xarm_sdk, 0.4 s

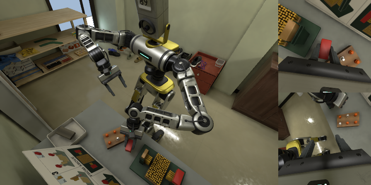R 349 55 246, -17 52 -84, 97 -4 -23, 70. L 457 277 72, 39 25 -89, 51 -86 -2, 29. Base. Camera 611 479 754, -48 -49 -73, -74 67 4
right.set_servo_cartesian([349.3, 55.1, 245.5, -164.9, -29.8, 79.8])
right.set_gripper_position(540)
left.set_servo_cartesian([456.8, 276.7, 72.3, -178.8, -27.4, 30.0])
left.set_gripper_position(225)
base.move(0.0, 0.0, 0.0)

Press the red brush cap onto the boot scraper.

right.set_servo_cartesian([349.2, 55.1, 245.5, -164.9, -29.8, 79.8])
left.set_servo_cartesian([446.6, 321.5, 148.2, -175.0, -25.7, 17.3])
left.set_gripper_position(0)
